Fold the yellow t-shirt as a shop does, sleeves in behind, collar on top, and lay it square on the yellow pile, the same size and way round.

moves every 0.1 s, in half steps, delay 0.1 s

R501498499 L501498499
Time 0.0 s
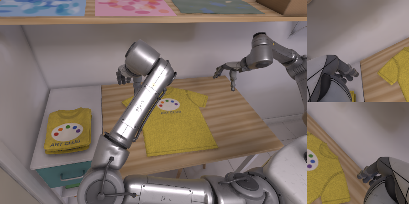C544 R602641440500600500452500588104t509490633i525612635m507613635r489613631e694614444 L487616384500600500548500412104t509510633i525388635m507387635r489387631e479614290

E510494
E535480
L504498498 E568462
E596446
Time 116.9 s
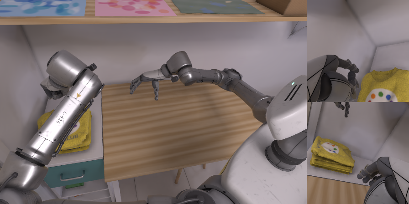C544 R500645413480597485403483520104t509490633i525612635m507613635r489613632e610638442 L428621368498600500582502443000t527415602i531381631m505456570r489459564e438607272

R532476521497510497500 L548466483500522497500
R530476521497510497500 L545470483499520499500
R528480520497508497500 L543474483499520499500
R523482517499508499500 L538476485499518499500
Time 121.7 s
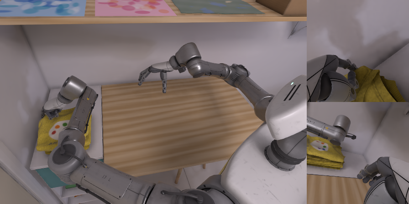C544 R508639419481597485406486530104t509490633i525612635m507613635r489613632e618632444 L395677395495600499598505521000t527415602i531380631m505456570r489459564e449633315

L514498503i500502500
L511498503
Li500502501
hold
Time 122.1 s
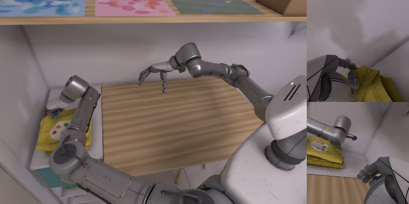C544 R508639419481597485406486530104t509490633i525612635m507613635r489613632e618632444 L397677396495600499598505521000t527415602i531381630m505456570r489459564e449633315

hold
Li500502501
hold
L500500497
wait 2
Li499502500
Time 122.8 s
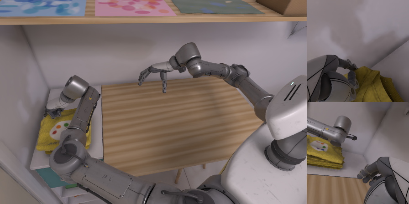C544 R508639419481597485406486530104t509490633i525612635m507613635r489613632e618632444 L397678396495600499598505521000t527415602i531382631m505456570r489459564e449633315

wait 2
L497498497
L493498496
L489496494
L486496494i500500501
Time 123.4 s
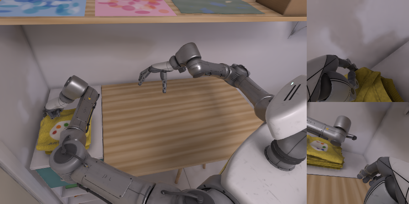C544 R508639419481597485406486530104t509490633i525612635m507613635r489613632e618632444 L396678396495600499598505521000t527415602i531383631m505456570r489459564e449633315

L484496493i500499500
L486494491
L487486493
L490478493
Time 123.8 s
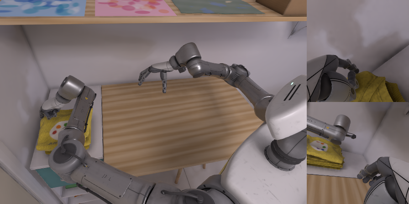C544 R508639419481597485406486530104t509490633i525612635m507613635r489613632e618632444 L392677395495600499598505521000t527415602i531382631m505456570r489459564e449632315

L496470496e499478504
L500462494
L506452494
L510450493
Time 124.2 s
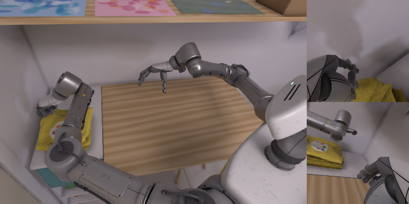C544 R508639419481597485406486530104t509490633i525612635m507613635r489613632e619632444 L391671394495600499598505521000t527415602i531382631m505456570r489459564e448629314

L513452490500506500500
L517458486499512499500
L520460483499516499500
L523458483499518499500
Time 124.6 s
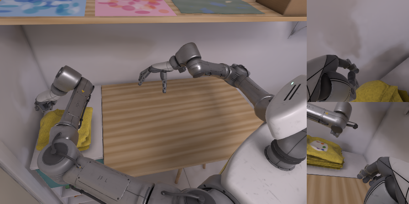C544 R508639419481597485406486530104t509490633i525612635m507613635r489613632e618632444 L394662392495600499599505516000t527415602i531382631m505456570r489459564e446625311

L527454482499520499500
L528452480500522497500
L530452479500522497500
L533450476500524497500e486474463
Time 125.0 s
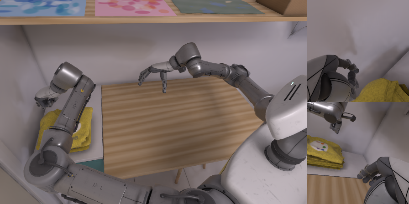C544 R508639419481597485406486530104t509490633i525612635m507613635r489613632e619632444 L399653389495600499600505501000t527415602i531382631m505456570r489459564e443622303

L537450475499524499500
L538448473499526499500
L541448473500526497500
L541448473500526497500
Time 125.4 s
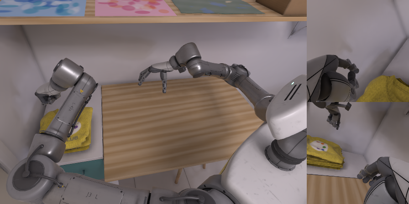C544 R508639419481597485406486530104t509490633i525612635m507613635r489613632e619632444 L406643384496600499599504484000t527415602i531382631m505456570r489459564e440617294

L543448472500528497500
L544450471500528497500
L547450471500528497500
L548452469500526497500
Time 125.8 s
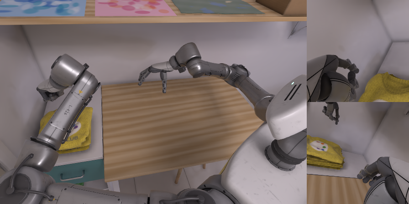C544 R508639419481597485406486530104t509490633i525612635m507613635r489613632e619632444 L415633378497600500594503465000t527415602i531382631m505456570r489459564e438613285

L548452469497526497500e497474463
L547456471497526497500
L547458473500526497500
L548460472500524497500
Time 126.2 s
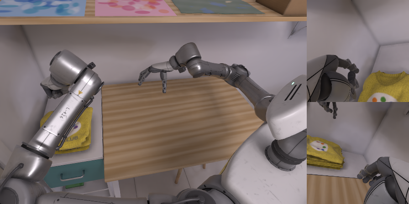C544 R508639419481597485406486530104t509490633i525612635m507613635r489613632e619632444 L425624372498600500585502448000t527415602i531382631m505456570r489459564e438608277

L545462472500524497500
L544464473500522497500
L541468476500520497500
L540472478499518499500
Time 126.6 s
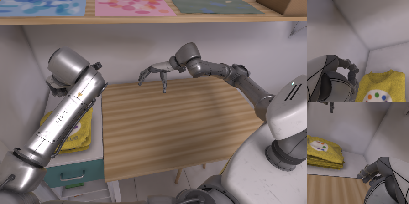C544 R508639419481597485406486530104t509490633i525612635m507613635r489613632e619632444 L434617367499600501576502435000t527415602i531382631m505456570r489459564e438604270

L536474479499518499500
L533478482499516499500
L521486487
hold
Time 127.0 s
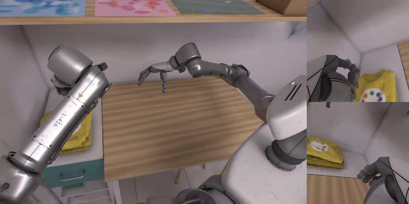C544 R508639419481597485406486530104t509490633i525612635m507613635r489613632e619632444 L440612363499600500568501426000t527415602i531382631m505456570r489459564e439602266

hold
hold
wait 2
Lt498507508i499500501m501501503r500500501
Lt493529525i497502502m500499525r500503515
